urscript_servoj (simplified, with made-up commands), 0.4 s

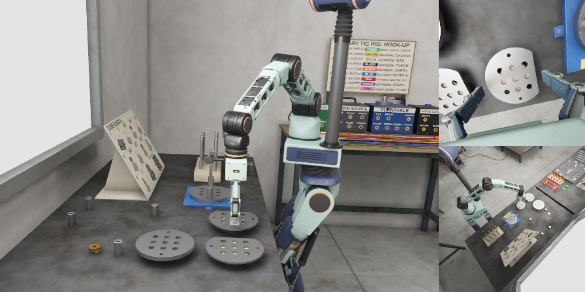R joints -77 59 -6 62 6 60 58, 204 616 896, -1 -1 -100, 23 -97 1, 138. Torso joints 398. Base. Camera 5 1666 1360, 23 -95 -23, -97 -24 4
servoj([-1.3435, 1.0351, -0.1014, 1.0838, 0.1092, 1.0398, 1.0052])
rq_move(0)
set_torso([0.398])
set_base([0.000, 0.000, 0.0000])

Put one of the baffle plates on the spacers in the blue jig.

servoj([-1.3428, 1.0726, -0.0976, 1.0778, 0.1094, 1.0058, 1.0033])
